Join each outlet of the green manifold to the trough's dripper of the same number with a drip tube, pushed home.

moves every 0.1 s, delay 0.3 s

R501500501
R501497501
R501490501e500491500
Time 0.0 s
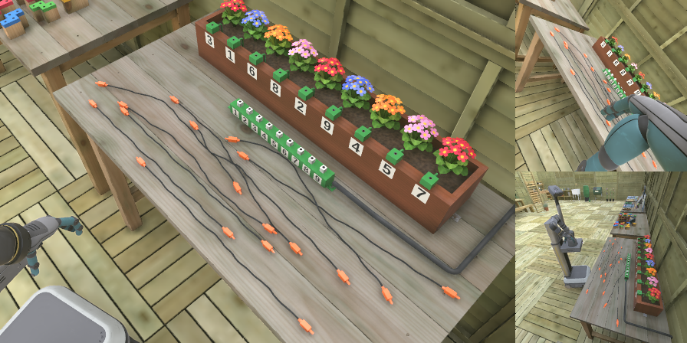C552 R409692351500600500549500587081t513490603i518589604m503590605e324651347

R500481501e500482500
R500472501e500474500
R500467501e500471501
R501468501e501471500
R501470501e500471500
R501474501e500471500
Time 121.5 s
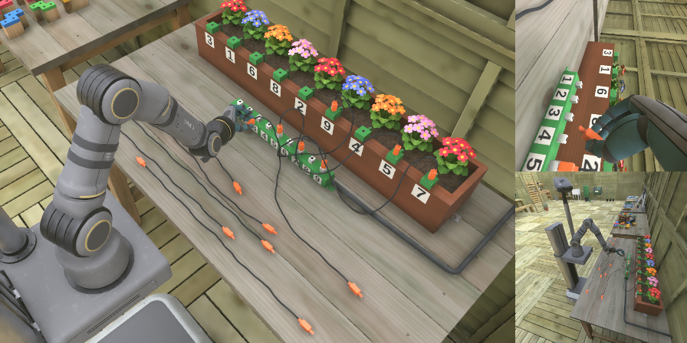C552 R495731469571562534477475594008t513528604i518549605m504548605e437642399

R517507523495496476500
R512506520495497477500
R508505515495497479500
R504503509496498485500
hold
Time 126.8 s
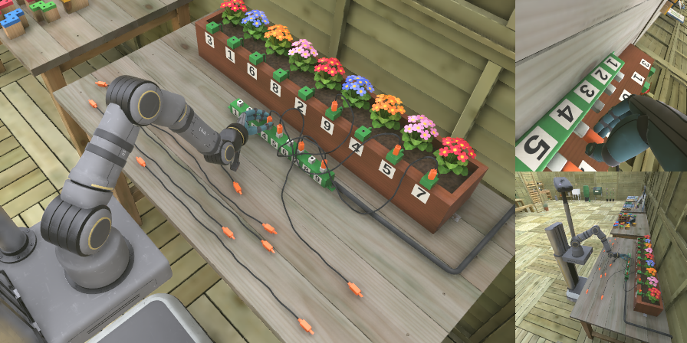C552 R508743481590524537461503592017t511525604i515554605m504554606e441662417

hold
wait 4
R499499499
R498499499
R490496495
R481493491
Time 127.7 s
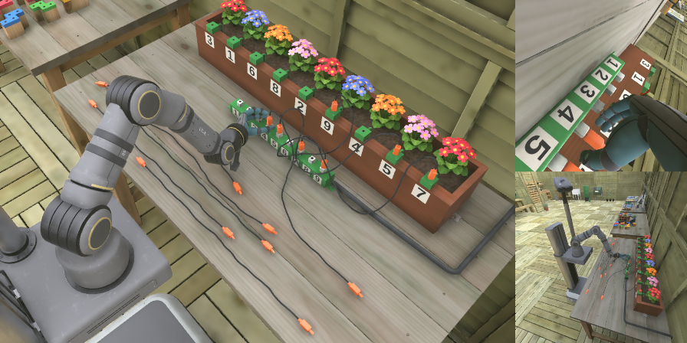C552 R508743481590524537461503592039t512514604i517565605m504565605e441662417

R468487482499503502500
R460481473497507504500
R463477462495512506500
R475477452493516508500
R495482444492520510500
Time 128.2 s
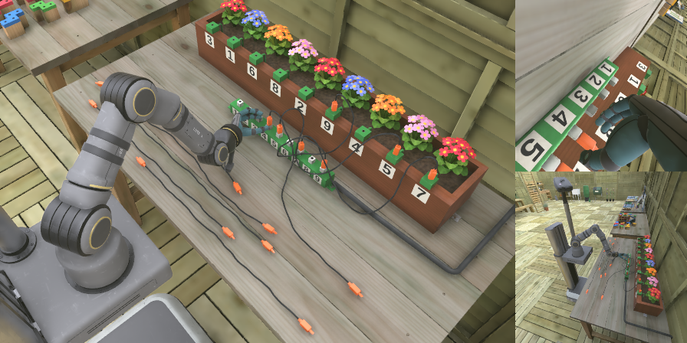C552 R502741478590525536462503592039t512514604i517565605m504565605e438658415

R513487441492522511500
R526493440492523511500
R534496441493523511500
R538497442495524511500
R539498443496524510500
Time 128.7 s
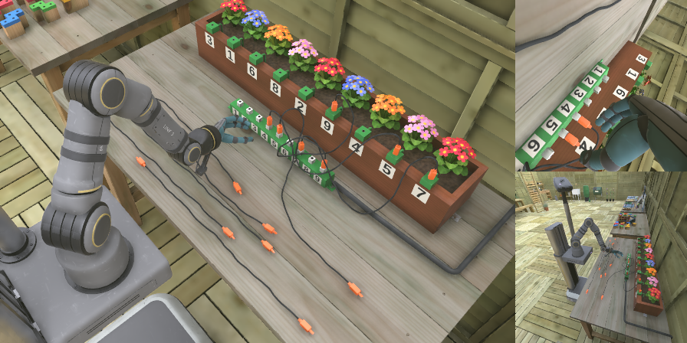C552 R494734462592535518478507597039t512514604i517565605m504565605e429642404

R540499444497524510500
R541499444498524509500
R541499444499524509500
R541499444501524509500
R541500443502524509500
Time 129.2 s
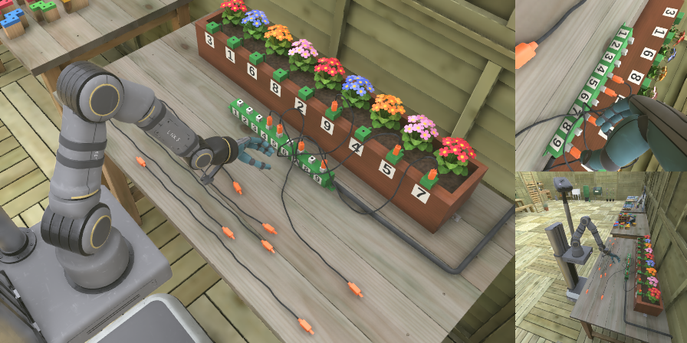C552 R508733438586549486508514599039t512514604i517565605m504565605e431638396

R542499443504524508500
R542499442506524508500
R542499442508523508500
R541499442511522509500
R541499442513520509500
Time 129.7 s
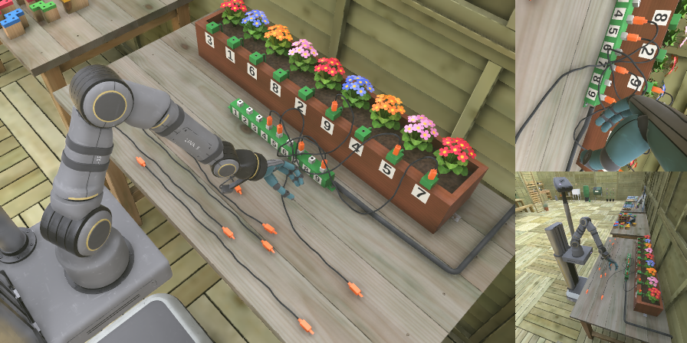C552 R525733412568560458541517590039t512514604i517565605m504565605e436638394

R541500441515519510500
R541502440516517510500
R541506439518515510500
R539511439519513510500
R536519442521511510500
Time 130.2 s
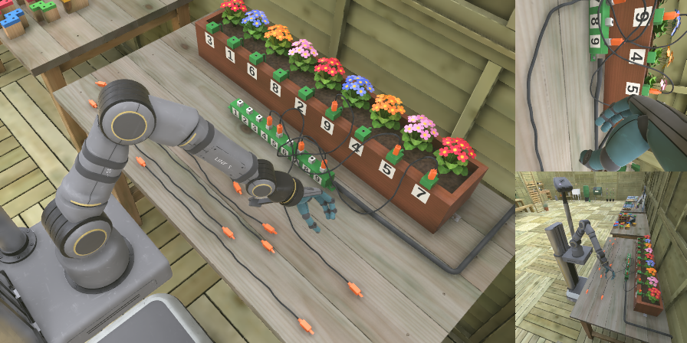C552 R541734390545574450564512576039t512514604i517565605m504565605e449640385

R531526448522509510500
R523528461522507510500
R515524473520505509500
R507516485514503506500
R503508493
